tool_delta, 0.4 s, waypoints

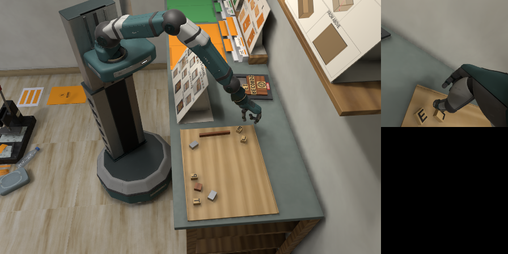R 294 1072 924, -1 100 -3, 96 0 -29, 22, tips 15 21 125, 15 73 125, 6 43 74. Base. Camera 1172, 0 77 63, 100 0 0

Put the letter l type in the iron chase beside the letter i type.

R442490546501498507501t500500500i500499500m500500500 B500500500
